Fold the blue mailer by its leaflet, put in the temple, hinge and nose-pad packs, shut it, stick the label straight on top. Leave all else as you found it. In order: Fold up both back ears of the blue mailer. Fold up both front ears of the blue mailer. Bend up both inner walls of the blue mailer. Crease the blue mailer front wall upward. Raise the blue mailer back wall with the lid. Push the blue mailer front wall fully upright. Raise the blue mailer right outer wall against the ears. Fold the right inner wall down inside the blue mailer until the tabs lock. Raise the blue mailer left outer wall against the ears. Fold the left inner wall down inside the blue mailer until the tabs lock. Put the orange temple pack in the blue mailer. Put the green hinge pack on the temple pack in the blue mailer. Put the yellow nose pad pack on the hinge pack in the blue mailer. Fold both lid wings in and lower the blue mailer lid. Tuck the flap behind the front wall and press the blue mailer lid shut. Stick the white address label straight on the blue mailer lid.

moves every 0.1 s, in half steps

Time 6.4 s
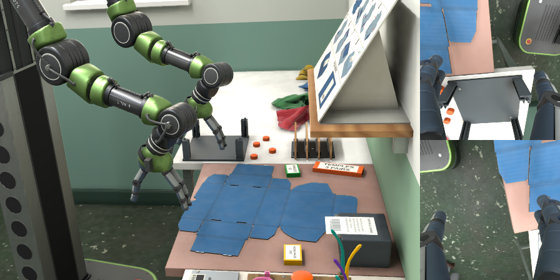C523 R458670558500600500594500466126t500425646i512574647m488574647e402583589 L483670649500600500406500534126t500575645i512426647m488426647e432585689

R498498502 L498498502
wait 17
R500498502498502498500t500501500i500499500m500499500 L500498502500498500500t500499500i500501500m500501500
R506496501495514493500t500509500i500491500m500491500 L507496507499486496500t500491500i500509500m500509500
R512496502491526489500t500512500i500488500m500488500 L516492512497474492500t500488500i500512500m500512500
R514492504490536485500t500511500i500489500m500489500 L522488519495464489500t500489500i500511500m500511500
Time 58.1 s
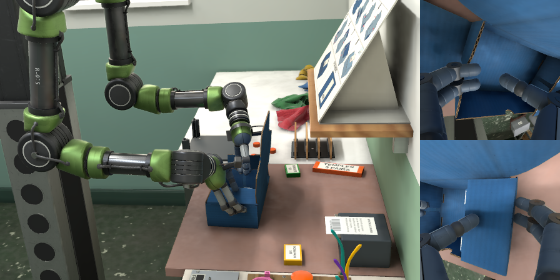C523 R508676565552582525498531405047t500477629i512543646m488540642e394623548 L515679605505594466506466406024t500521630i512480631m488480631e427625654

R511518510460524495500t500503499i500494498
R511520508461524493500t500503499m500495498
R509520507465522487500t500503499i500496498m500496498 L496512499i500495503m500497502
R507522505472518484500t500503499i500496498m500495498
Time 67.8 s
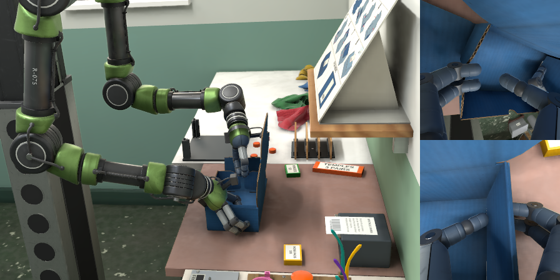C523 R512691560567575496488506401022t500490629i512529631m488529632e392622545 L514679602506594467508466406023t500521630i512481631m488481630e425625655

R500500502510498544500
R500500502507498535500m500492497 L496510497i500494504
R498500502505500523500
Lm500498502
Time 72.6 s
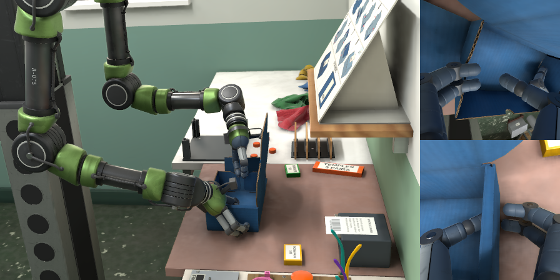C523 R512691557569572503493511401015t500491629i512525630m488522630e392623547 L513679600506594466508466406024t500521630i512479631m488481631e426625655

hold
Lm500493503
hold
Li500500501
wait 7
Li500501500
Li500501500
Li500500499
Li500499500
Li500499500
hold
hold
hold
hold
Lm500492503
hold
hold
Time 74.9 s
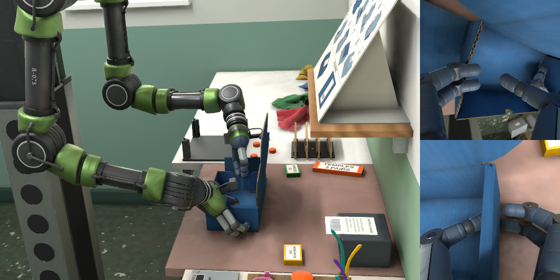C523 R512691557569572503493511401015t500491629i512525630m488522630e392623547 L514679600506594466508466406024t500521630i512480630m488480631e426625655

hold
hold
hold
Lm500493504
hold
hold
Li500500501
hold
Lm500494503
hold
Li500500499
hold
hold
hold
Li500500501
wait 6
Li500499500
hold
hold
Lm500495503
hold
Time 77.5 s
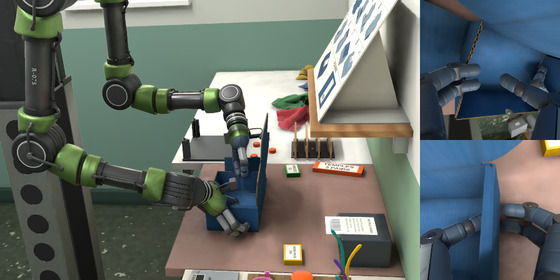C523 R512691557569572503493511401014t500491629i512525630m488522630e392623547 L513679600506594466508466406024t500521630i512480631m488480631e426625655

hold
hold
Lm500494503
hold
hold
hold
hold
Lm500493503
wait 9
Lm500492503
hold
Rt500503499i500499500m500499500
hold
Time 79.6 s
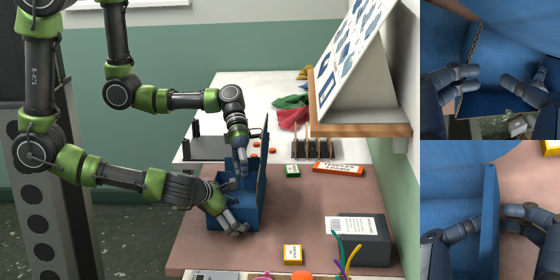C523 R512691557569572503493511401014t500492629i512525630m488521630e392623547 L513679600506594466508466406024t500521630i512480631m488480631e426625655

hold
Rm500499500
hold
Li500501500
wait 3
Li500499500
hold
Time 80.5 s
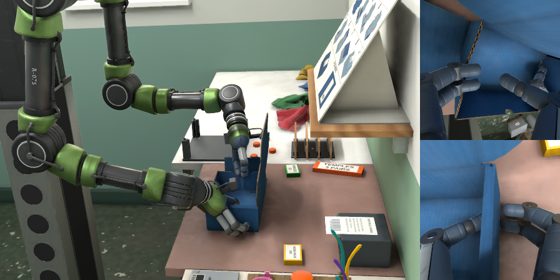C523 R512691557569572503493511401013t500492629i512524630m488520629e392623547 L514679600506594466508466406024t500521630i512480630m488480631e426625655

hold
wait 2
R504518513 Lm500493503
R503506508493506489500t500505497i500498499m500498499
R502494502495506489500t500509494i500495498m500495498
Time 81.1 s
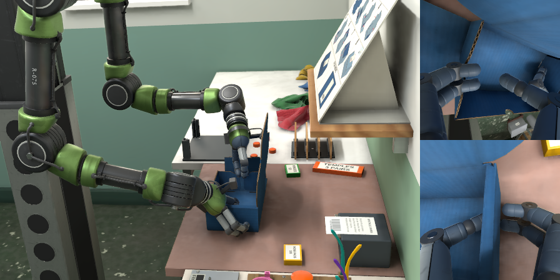C523 R512691557569572504495511401011t500493629i512523629m488520629e392623547 L514679600506594466508466406024t500521630i512480630m488480631e426625655

R502490500t500509494i500494498m500494498
R502490500495508489500t500510493i500494498m500494498
Rt500510494m500494498
Ri500496499m500493498 Li500500501m500494503
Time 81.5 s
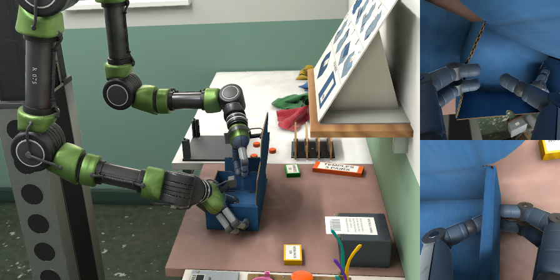C523 R512690557571571503494510401007t500495628i512519628m488519629e391622547 L514679601505594466508466406024t500521630i512480630m488480631e425625655

R502498500
hold
Rt500510494
hold
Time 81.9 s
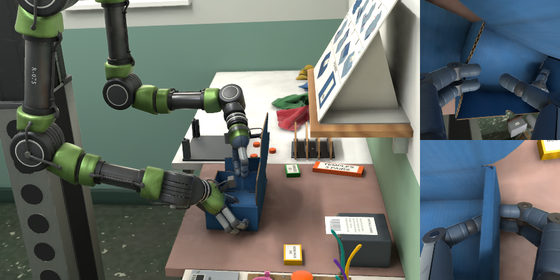C523 R512690557571571502493510401006t500495629i512518629m488518629e391622547 L514679601505594466508466406024t500521630i512480631m488480631e425625655

R502502500t500508495i500498499m500495498
R504510501t500506496i500499500m500496499
R504518501t500505497i500501500m500497499
R504522503t500504497
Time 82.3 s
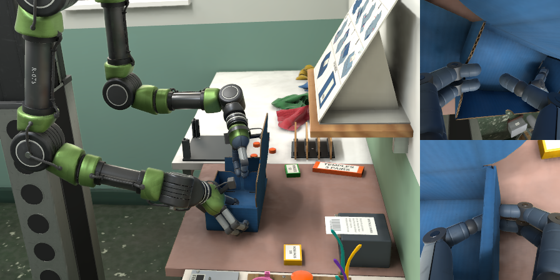C523 R512690557571571503493510401007t500495629i512519629m488518629e391622547 L514679600506594466508466406024t500521630i512480631m488480631e426625655

R504524503495506495500t500504498m500498500
R504528503493508495500i500501501
R504528503491510495500t500503498m500499500 Li500499500
R504528503489514492500
